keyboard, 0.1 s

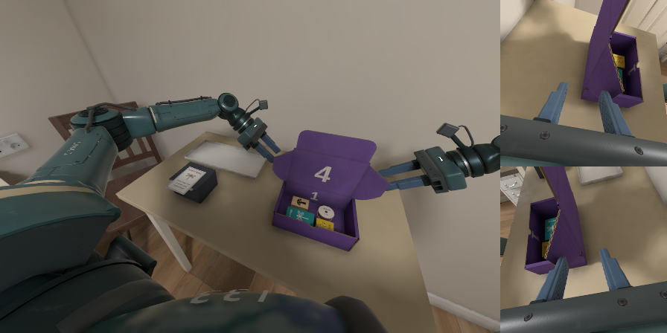R 369 314 325, -71 64 28, 37 1 93, 45. L 77 313 443, 71 64 -29, -37 -1 -93, 46. Base. Camera 471, 0 64 77, 100 0 0

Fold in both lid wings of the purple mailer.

R> a8 s3 L> d3 s8
